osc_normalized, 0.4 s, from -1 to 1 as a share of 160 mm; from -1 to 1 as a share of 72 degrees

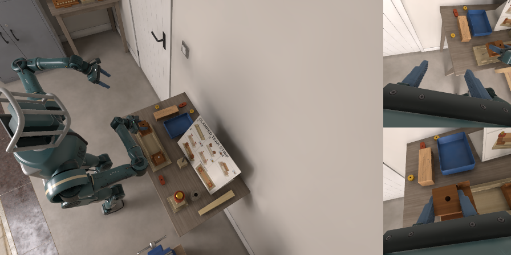R 491 55 938, 71 0 -71, 0 -100 0, 44. L 401 354 1100, 57 -23 -79, -38 -92 -1, 80. Base. Camera 330 -601 2189, 31 35 -88, 86 -49 10

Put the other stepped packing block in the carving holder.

[-0.001, 0.002, -0.040, 0.000, 0.000, 0.000, 0.38, 0.000, 0.000, 0.000, 0.000, 0.000, 0.000, -0.46, 0.000, 0.000, 0.000]
